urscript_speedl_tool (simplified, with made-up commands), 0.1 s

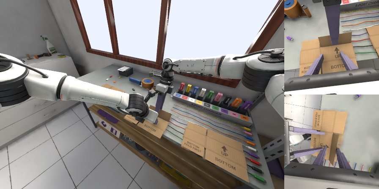R 99 420 396, -14 97 -22, 52 26 81, 42. L 46 452 350, 28 87 42, 84 0 -55, 70. Base. Head -7 38. Camera 478, 0 61 79, 100 0 0

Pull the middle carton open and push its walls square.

right: speedl(in_tool([0.002, -0.016, 0.067, 0.00, 0.00, 0.00]), a=5)
right: rq_move(174)
left: speedl(in_tool([0.000, 0.000, 0.000, 0.00, 0.00, 0.00]), a=5)
left: rq_move(115)
set_base([0.000, 0.000, 0.00])
set_head([0.00, 0.00])
